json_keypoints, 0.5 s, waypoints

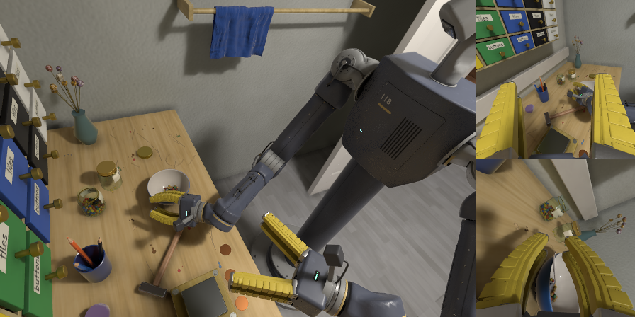R 743 -224 93, 73 -64 -24, -23 -56 80, 26. L 635 106 370, 54 -84 -7, -84 -53 -4, 110. Camera 805 235 824, -42 -54 -73, -87 48 15
{"right": {"points": [655.0, -147.1, 122.1, 747.8, -211.2, 75.2, 737.3, -236.7, 111.8]}, "left": {"points": [570.8, 207.2, 378.5, 580.1, 71.4, 367.5, 690.0, 140.9, 372.7]}}

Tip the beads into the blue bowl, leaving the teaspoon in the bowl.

{"right": {"points": [627.8, -106.6, 169.4, 723.3, -163.9, 112.7, 707.3, -203.0, 168.6]}, "left": {"points": [570.8, 207.2, 378.6, 580.1, 71.4, 367.6, 690.0, 141.0, 372.8]}}
